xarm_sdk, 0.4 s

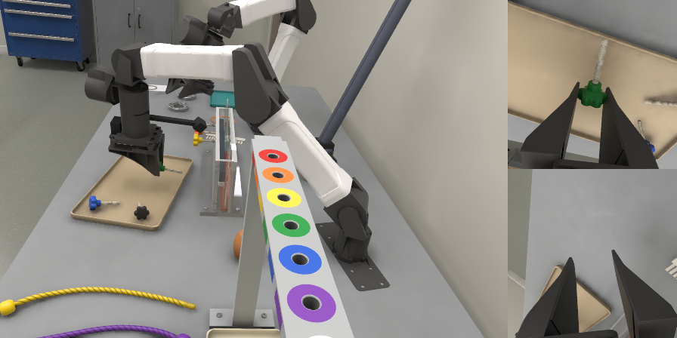R 340 -285 127, 44 -3 -90, -85 -34 -40, 42. L 410 24 57, -3 -15 -99, 30 94 -15, 29. Camera 471 832 510, -29 -83 -48, -96 28 11
right.set_servo_cartesian([340.2, -285.2, 127.0, -155.9, -10.3, -72.5])
right.set_gripper_position(479)
left.set_servo_cartesian([409.5, 24.0, 56.9, -171.4, 0.9, 162.6])
left.set_gripper_position(323)

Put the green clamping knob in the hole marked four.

right.set_servo_cartesian([340.3, -284.9, 127.0, -156.0, -10.4, -72.4])
left.set_servo_cartesian([359.6, 9.1, 95.5, -165.4, -5.2, 165.1])
left.set_gripper_position(210)
